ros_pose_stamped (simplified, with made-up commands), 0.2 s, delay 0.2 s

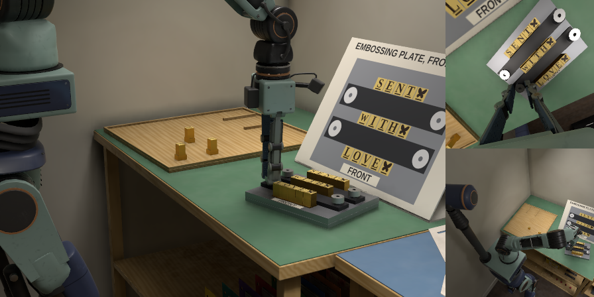R 409 -317 55, -1 1 -100, -26 -96 -1, 28. Base. Camera -292 -1476 498, 44 85 -28, 89 -46 -2
pose: {position: {x: 0.4086, y: -0.3172, z: 0.0549}, orientation: {x: -0.991, y: 0.133, z: 0.005, w: 0.006}}
gripper: {position: 0.0276}
base: {forward: 0.0000, left: 0.0000, turn_left: 0.000}

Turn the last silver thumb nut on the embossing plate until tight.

pose: {position: {x: 0.4083, y: -0.3176, z: 0.0533}, orientation: {x: -0.958, y: 0.286, z: 0.006, w: 0.003}}
gripper: {position: 0.0000}
base: {forward: -0.0001, left: 0.0000, turn_left: 0.000}
